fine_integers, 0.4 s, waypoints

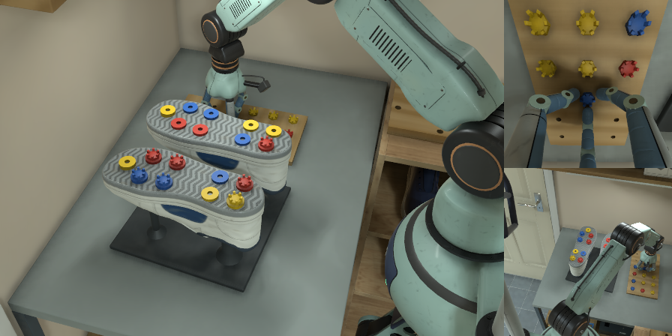R 513 -284 28, 0 -1 -100, 48 88 0, 30, tips 0 -23 147, 20 11 147, -20 11 147. Base. Camera 144 714 895, 21 -69 -70, -95 -30 1
51303,-28391,2795,7689,30423,-83,3008,0,-2326,14702,2010,1102,14665,-2006,1113,14684,0,0,0

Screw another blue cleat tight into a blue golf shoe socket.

51283,-28381,2639,7699,30435,-89,424,0,-1276,14713,1219,683,14685,-1193,674,14697,14,0,0
